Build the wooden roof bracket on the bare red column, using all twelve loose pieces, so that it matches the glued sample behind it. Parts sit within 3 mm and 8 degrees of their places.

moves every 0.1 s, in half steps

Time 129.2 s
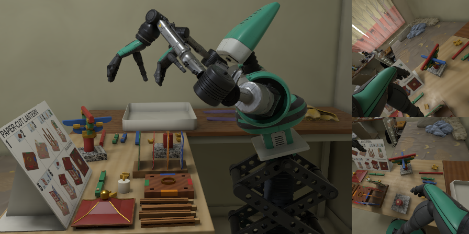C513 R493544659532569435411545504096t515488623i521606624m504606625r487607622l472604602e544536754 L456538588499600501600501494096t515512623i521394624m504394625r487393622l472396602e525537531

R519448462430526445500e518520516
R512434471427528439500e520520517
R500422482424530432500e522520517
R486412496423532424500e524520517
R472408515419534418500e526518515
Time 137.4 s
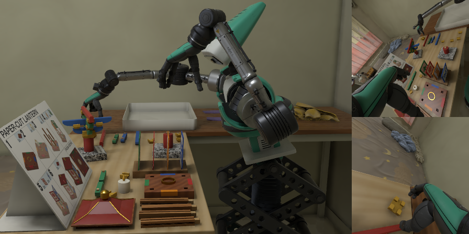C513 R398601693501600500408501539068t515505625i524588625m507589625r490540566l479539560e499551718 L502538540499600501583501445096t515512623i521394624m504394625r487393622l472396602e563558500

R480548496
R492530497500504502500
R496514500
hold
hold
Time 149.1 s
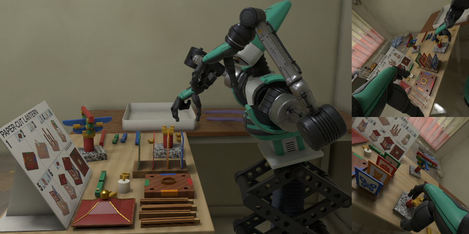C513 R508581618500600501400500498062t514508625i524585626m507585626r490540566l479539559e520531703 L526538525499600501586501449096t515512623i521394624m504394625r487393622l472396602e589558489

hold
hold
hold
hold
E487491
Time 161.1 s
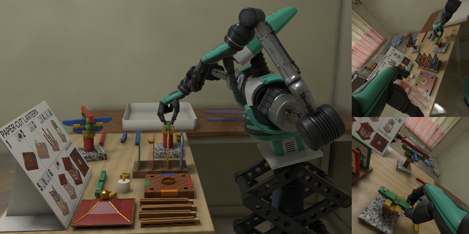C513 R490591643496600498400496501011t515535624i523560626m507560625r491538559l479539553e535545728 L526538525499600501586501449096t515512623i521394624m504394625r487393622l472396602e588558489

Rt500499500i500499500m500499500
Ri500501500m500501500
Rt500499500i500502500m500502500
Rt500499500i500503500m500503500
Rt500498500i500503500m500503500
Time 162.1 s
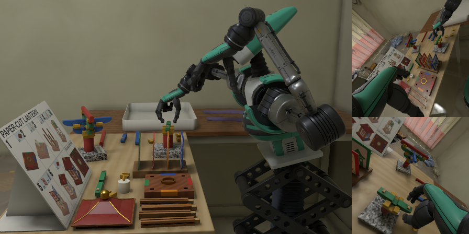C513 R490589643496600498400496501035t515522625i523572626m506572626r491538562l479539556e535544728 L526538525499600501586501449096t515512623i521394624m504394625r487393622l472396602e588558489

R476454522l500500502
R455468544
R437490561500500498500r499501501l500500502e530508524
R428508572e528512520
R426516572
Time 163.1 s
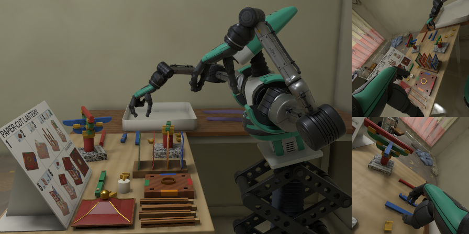C513 R457590673499600499400499500036t515521625i523573626m506572626r490540566l479539560e542550734 L526538525499600501586501449096t515512623i521394624m504394625r487393622l472396602e589558489

R431542566502500500500e490508495
R433546564
R437546559
R448550548500498500500
R461548535
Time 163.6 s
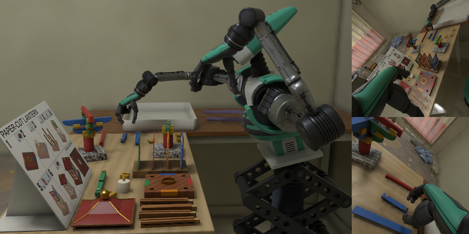C513 R440602689500600499400500499036t515521625i523573626m506572626r490540566l479539560e538553732 L526538525499600501586501449096t515512623i521394624m504394625r487393622l472396602e588558489

R478540520
R491530509
R498516502502500502500
hold
hold
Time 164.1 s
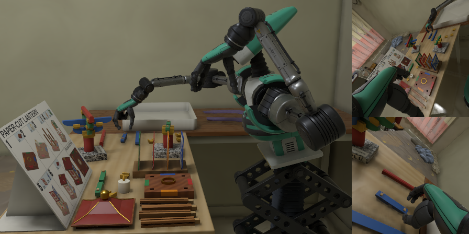C513 R436608692500600500400500499036t515521625i523573626m506572626r490540566l479539560e537556731 L526538525499600501586501449096t515512623i521394624m504394625r487393622l472396602e588558489

hold
R500508500t500506500i500494500m500494500
R500518500
R500528500t500506500i500494500m500494500
R500532500t500506500i500493500m500494500
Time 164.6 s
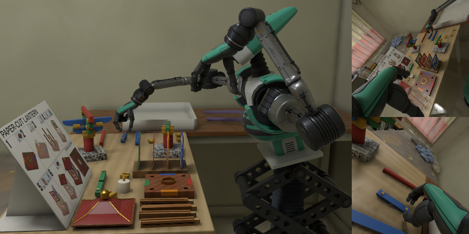C513 R436612691500600500400500499025t515527625i523567626m506567626r490540566l479539560e537557731 L526538525499600501586501449096t515512623i521394624m504394625r487393622l472396602e588558489

R500530500t500505500i500494500m500494500
R500520500t500505500i500493500m500494500
R500510500t500505499i500493499m500494499
Rt500506499i500493499m500494499
Rt500505499i500497499m500497499
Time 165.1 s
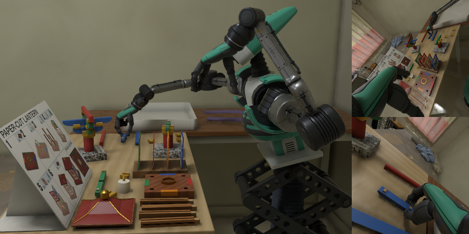C513 R436616691499600500400499499013t515532625i524559626m506559626r490540566l479539560e537558731 L526538525499600501586501449096t515512623i521394624m504394625r487393622l472396602e588558489

Rt501513496i499495498m500495497r500501498l500501498
Rt502520493i498492497m500492496r500500497l501500497
Rt502521492i498491496l501501497
Ri498490496m499490496r500500497l501501497
Rr500500497
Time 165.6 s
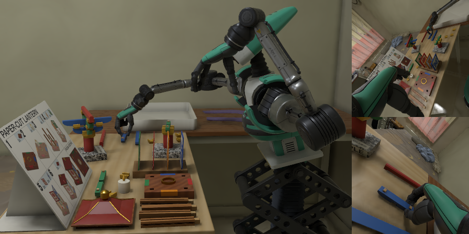C513 R436617691500600500400500499011t515534624i523559625m507559625r490540563l479539557e537558731 L526538525499600501586501449096t515512623i521394624m504394625r487393622l472396602e588558489

Rt502519493l500500498
Rr500500497l500500498
Rr500498498
Rr500498498
hold
hold
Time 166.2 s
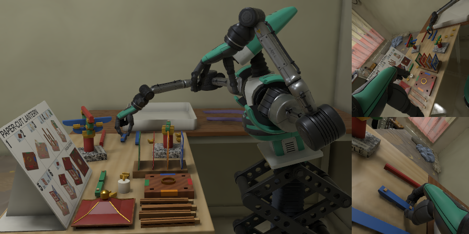C513 R436617691500600500400500499011t515533624i523559625m506559625r490538559l479540554e537558731 L526538525499600501586501449096t515512623i521394624m504394625r487393622l472396602e588558489

hold
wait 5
R500484500498498500500e500488500
R502464498498494500500
R507440491500484500500
R515426483500472500500
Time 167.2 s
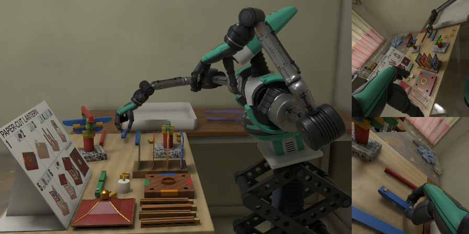C513 R437610691499600499400499493011t515533624i523559625m506559625r490538559l479540554e537556731 L526538525499600501586501449096t515512623i521394624m504394625r487393622l472396602e589558489

R525412466500460500500
R538410447500450500500
R547416434502444500500
R550430428502440498500e504478500
R552444423500440498500
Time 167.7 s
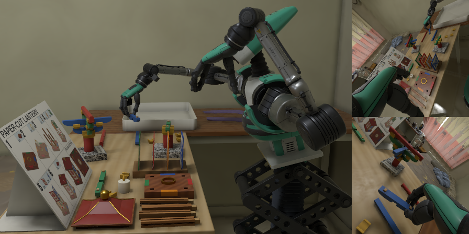C513 R447588677499600500413499450011t515533624i523559625m506559625r490538559l479540554e540551733 L526538525499600501586501449096t515512623i521394624m504394625r487393622l472396602e589558489

R554454423500440498500
R556464421500440498500
R558468419500440498500
R559474413500442498500
R563480411500442498500
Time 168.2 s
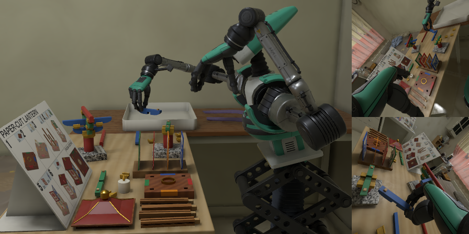C513 R462578656499600500451500413011t515533624i523559625m506559625r490538559l479540554e536549729 L526538525499600501586501449096t515512623i521394624m504394625r487393622l472396602e589558489

R565488406500442498500e468492473
R566498404500446498500
R557512417500456498500
R545526436500466498500
R525532464500480498500
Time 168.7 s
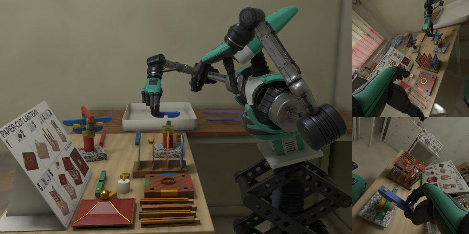C513 R477579636499600501491501400011t515533624i523559625m506559625r490538559l479540554e528550722 L526538525499600501586501449096t515512623i521394624m504394625r487393622l472396602e589558489

R511530485
R504518498498498500500
hold
R500500500
hold
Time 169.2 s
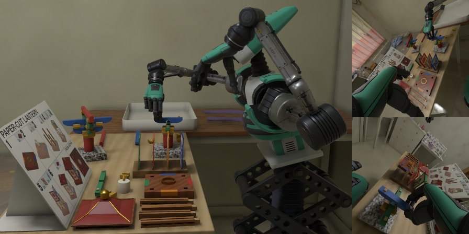C513 R479584633499600500497500400011t515533624i523559625m506559625r490538559l479540554e527552722 L526538525499600501586501449096t515512623i521394624m504394625r487393622l472396602e589558489

hold
hold
R500500502
R500504502496498502500
R500506502494498502500
R500508500
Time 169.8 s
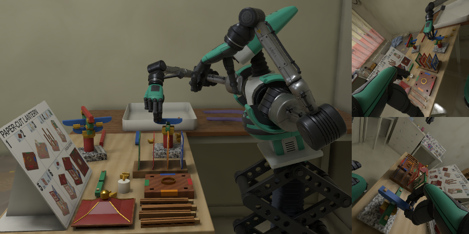C513 R479585633498600497498497400011t515533624i523559625m506559625r490538559l479540554e528553723 L526538525499600501586501449096t515512623i521394624m504394625r487393622l472396602e589558489

R500510500
R500512500
R500510500
R500510500
R502508500
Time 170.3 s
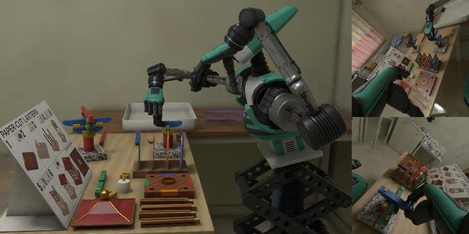C513 R479587633498600497498497400011t515533624i523559625m506559625r490538559l479540554e528554723 L526538525499600501586501449096t515512623i521394624m504394625r487393622l472396602e589558489

R502506500
R500506500
R500508500
R500510500
R500510500e502496502
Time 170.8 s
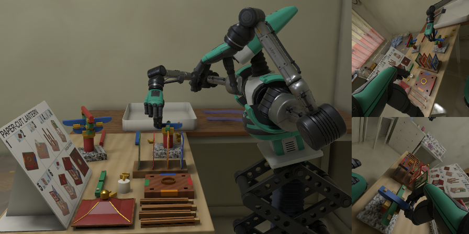C513 R479590633498600497498497400011t515533624i523559625m506559625r490538559l479540554e528555723 L526538525499600501586501449096t515512623i521394624m504394625r487393622l472396602e589558489

R500508502
hold
R500500500
hold
hold
Rt501515495i499492497m500493497
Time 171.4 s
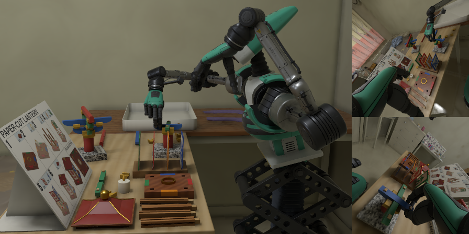C513 R479591633498600497498497400011t515533624i523559625m506559625r490538559l479540554e529554723 L526538525499600501586501449096t515512623i521394624m504394625r487393622l472396602e589558489

R502498500t500505499i500497499m500497499
Rt500499500i500501500m500501500
R500500500t500499500i500502500
Rt500499500i500502500m500502500
Rt500498500i500502500m500502500
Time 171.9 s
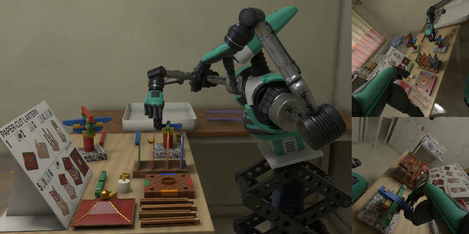C513 R479591633498600497498497400015t515531624i523561625m506561626r490538559l479540554e529554723 L526538525499600501586501449096t515512623i521394624m504394625r487393622l472396602e589558489

Rt500495500i500506500m500507500r500500501l500500501
R500498500t500489500i500511500m500512500r500501503l500500502
R500486500t500491500r500500503
R500470502r500502505
R499454512500508500500l500500502
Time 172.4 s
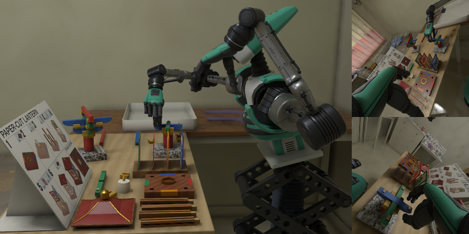C513 R479588633498600497498497400036t515521624i523572625m506573626r490539562l478540556e528553723 L526538525499600501586501449096t515512623i521394624m504394625r487393622l472396602e589558489

R494446527500520500500
R488464553500536500500r500500502
R484490574502546498500r500500501l500500502
R481510580502552498500e556494542
R480522574500554500500l501499502
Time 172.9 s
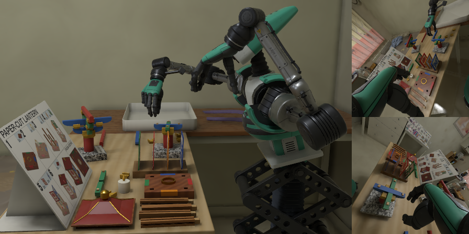C513 R475582647499600499465498406038t515520624i523572625m506573626r490540566l478540558e538551731 L526538526499600501586501449096t515512623i521394624m504394625r487393622l472396602e589558489

R484530568500554500500
R487536561502554498500
R487542559502554498500
R485546557500554500500
R486554553500554500500
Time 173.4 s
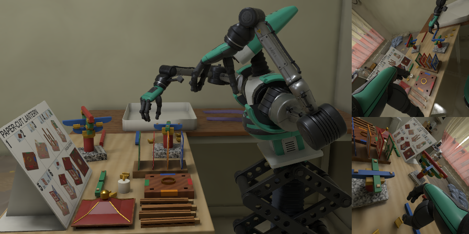C513 R471592664499600499424499435038t515520624i523572625m506573626r490540566l479539559e550553738 L526538525499600501586501449096t515512623i521394624m504394625r487393622l472396602e589558489

R490560545502552500500
R493564533502544500500
R494558521500534500500
R497548512500524500500
R500534506500514500500
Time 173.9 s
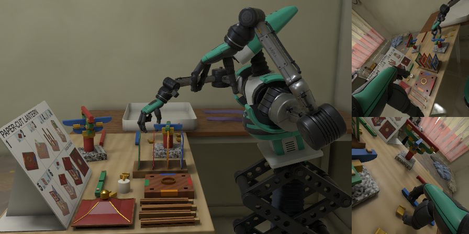C513 R469607672500600499406500466038t515520624i523572625m506573626r490540566l479539559e553557740 L526538525499600501586501449096t515512623i521394624m504394625r487393622l472396602e589558489

hold
R502504500
R500500500
hold
hold
R500508498502500502500
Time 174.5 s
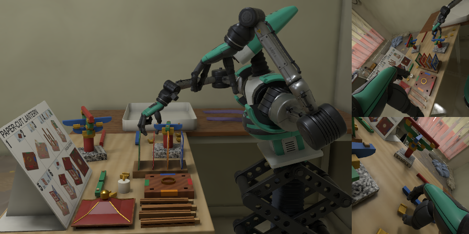C513 R469610672500600499405500468038t515520624i523572625m506573626r490540566l479539559e553558740 L526538525499600501586501449096t515512623i521394624m504394625r487393622l472396602e589558489

R498518498502502502500
R498528498
R498532500e498500500
R500530500
R500520500
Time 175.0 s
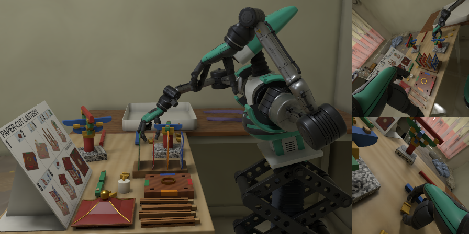C513 R468616672499600500405499469038t515520624i523572625m506573626r490540566l479539559e552558739 L526538525499600501586501449096t515512623i521394624m504394625r487393622l472396602e589558489

R502510500
hold
R500500500
hold
Rt500503500i500497500m500496500
Rt500505500i500495500m500494500
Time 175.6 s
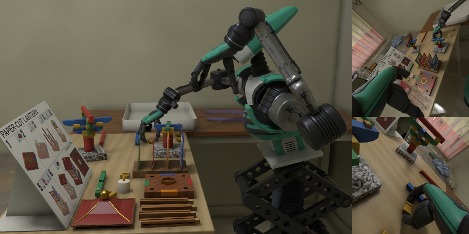C513 R468618672499600500405499469035t515522624i523571625m506572626r490540566l479539559e552559739 L526538525499600501586501449096t515512623i521394624m504394625r487393622l472396602e589558489

Rt500505500i500495500
Rt500505500i500495500m500494500
Rt500504500i500495500m500494500
Rt500504500i500495500m500494500
Rt500500499i500495500m500498499
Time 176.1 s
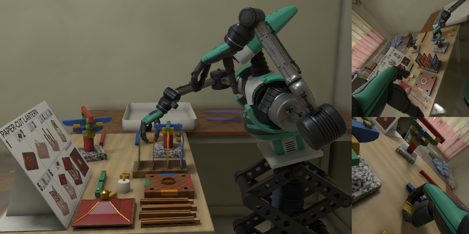C513 R468618672499600500405499469024t515526625i524565626m506564626r490540566l479539559e552559739 L526538525499600501586501449096t515512623i521394624m504394625r487393622l472396602e589558489

Rt500505499i500498500m500497499
Rt501511497i500497498m500495497r500501498l500500498
Rt502517496i499495498m500493497r500500497
Rl501500497
Ri499494498r500500497
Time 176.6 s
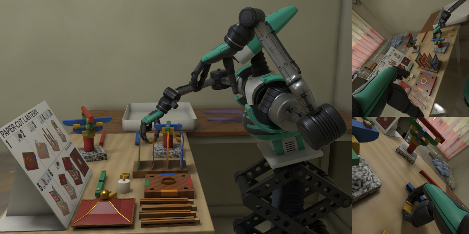C513 R468618672499600500405499469021t516528624i524564625m507564625r491540563l479539557e552559739 L526538525499600501586501449096t515512623i521394624m504394625r487393622l472396602e589558489

Ri499493498r500500497l501500498
Rl500500498
Rt501515496r499500497l500500498
R500496500
R502484500r500500497l500500498
R504470498500502500500
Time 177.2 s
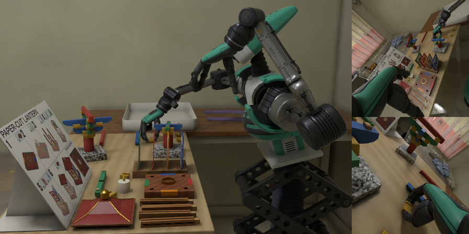C513 R468617672499600500405499469021t515528624i524564625m507564625r490540559l479539554e552559739 L526538525499600501586501449096t515512623i521394624m504394625r487393622l472396602e589558489

R509450487500506500500
R518432474500512500500r500501499l500501499
R527420462500516500500
R534416451500520500500
R539416443500522498500r499501499l500501499e467464485
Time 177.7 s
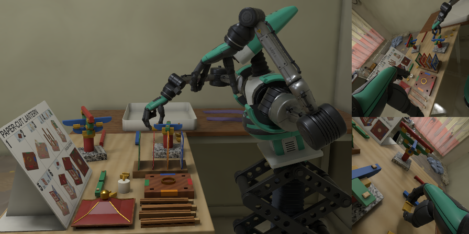C513 R474599665499600500402499480021t515528624i524564625m507564625r491541557l479540552e550555738 L526538525499600501586501449096t515512623i521394624m504394625r487393622l472396602e589558489

R543418438500522498500
R545424436500522498500
R547432432500522498500r500502499l500501499
R545454436500518498500
R538480445500512500500
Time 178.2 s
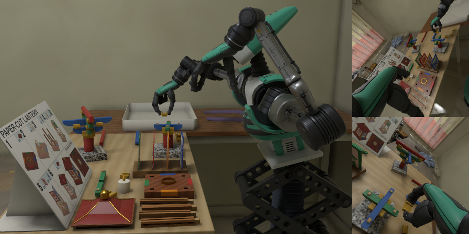C513 R486581648499600500400499500021t515528624i524564625m507564625r490542556l478542551e537544730 L526538525499600501586501449096t515512623i521394624m504394625r487393622l472396602e589558489

R521504466500506500500
R509518487
R502516498
R500508502
R500502500
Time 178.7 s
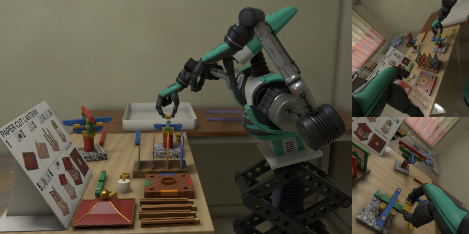C513 R489583644499600500400499502021t515528624i524564625m507564625r490543556l478542551e534544727 L526538526499600501586501449096t515512623i521394624m504394625r487393622l472396602e589558489

hold
hold
hold
hold
R504504500500498498500
R504508500502496498500
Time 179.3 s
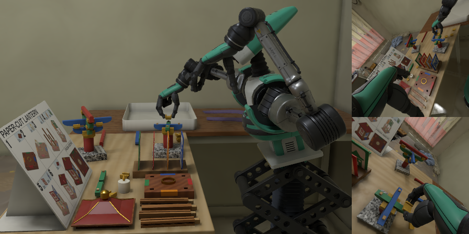C513 R489584644500600500400500502021t515528624i524564625m507564625r490543556l478542551e534544727 L526538525499600501586501449096t515512623i521394624m504394625r487393622l472396602e589558489

R500510502
R498512502
R500512502
R500508500
hold
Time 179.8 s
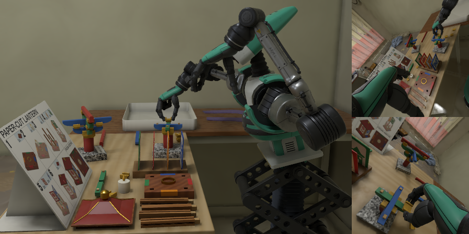C513 R489587644501600501400501501021t515528624i524564625m507564625r490543556l478542551e534546727 L526538525499600501586501449096t515512623i521394624m504394625r487393622l472396602e589558489

hold
R502500500
hold
hold
R500498500t500513497i499495499m499494498
Rt500505499i500498499m500498499
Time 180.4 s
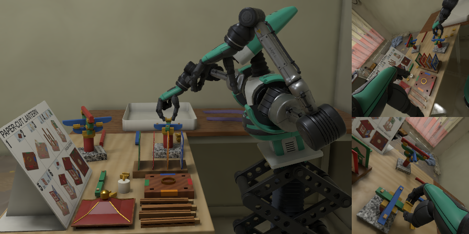C513 R489587644500600501400500501021t515528624i524564625m507564625r490543556l478542551e534546727 L526538525499600501586501449096t515512623i521394624m504394625r487393622l472396602e589558489

Rt500499500i500501500m500501500
R500500500t500499500
Rt500498500i500502500m500502500
Rt500498500i500502500m500502500
Rt500496500i500505500m500505500
Rt500491500i500510500m500511500r500499502l500499501
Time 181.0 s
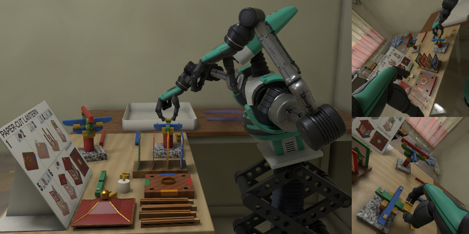C513 R489587644500600501400500501028t515524624i524567625m507567626r490543556l478542551e534546727 L526538525499600501586501449096t515512623i521394624m504394625r487393622l472396602e589558489

Ri500510500r500498506l501498505
R500498500r500498505l500498504
R500484500l501498506e504488504
R502468502500498500500r500498503e508482505
R505454510500486500500r500498503l501499504
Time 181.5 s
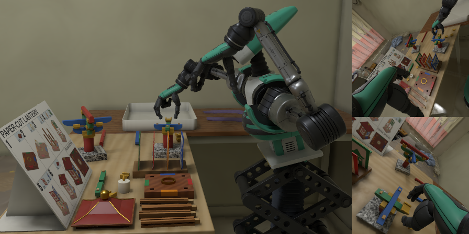C513 R489584644500600501400500500046t515516624i524577625m507577626r490540562l479539557e535544727 L526538525499600501586501449096t515512623i521394624m504394625r487393622l472396602e589558489

R510454523500474500500m499500500r500499503
R515472541500458500500
R521494554500448500500r500501501
R521512556498442500500r500501501
R518520553498442500500r500501501
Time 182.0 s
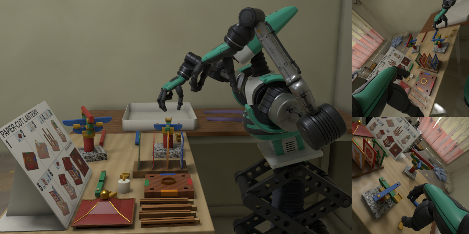C513 R492578653500600501406500467046t515516624i524577625m506577626r490539565l479539559e552549739 L526538525499600501586501449096t515512623i521394624m504394625r487393622l472396602e589558489

R518526547500440500500r500501501
R516526543500440500500
R513530541500440500500
R513532539500442500500
R513534537500442500500
